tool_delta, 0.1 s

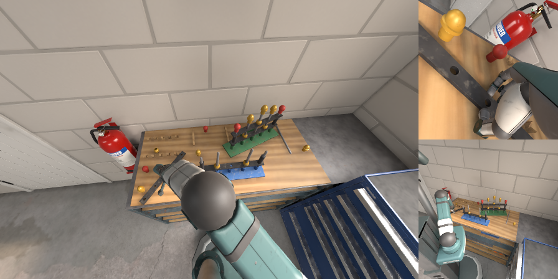R -247 753 296, 8 99 12, -83 -1 56, 14, tips 16 25 108, 19 65 109, 6 44 66. Base. Head 53 54. Camera 763, 0 81 58, 100 0 0

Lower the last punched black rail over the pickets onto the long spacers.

R499500503500500500486t503521489i503476486m500501497 B500500500
